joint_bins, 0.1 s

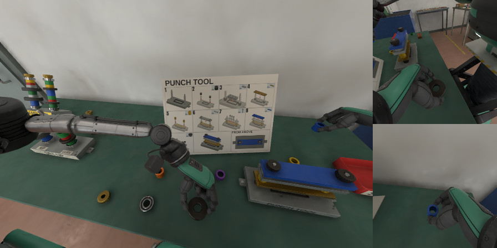R joints 103 70 -106 73 120 -36 10, 634 -414 80, 10 50 -86, 98 -20 0, 15, tips 16 26 124, 16 66 125, 6 45 62, -10 43 56, -22 42 51. L joints 97 54 -105 129 119 -48 -18, 255 24 54, -50 -4 -87, -9 100 0, 31, tips 15 -14 124, 16 -76 125, 6 -44 65, -10 -41 58, -21 -40 52. Torso joints 210. Base. Head 13 33. Camera 159 20 444, 71 19 -67, 23 -97 -4

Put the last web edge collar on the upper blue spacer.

128 128 128 128 128 128 128 2 128 128 128 128 128 128 128 128 128 128 128 128 128 128 128 131 138 133 125 133 123 130 43 128 128 128 128 128 128 128 128 128 128 128 128 128 128 128 128 128 128 128 128 128
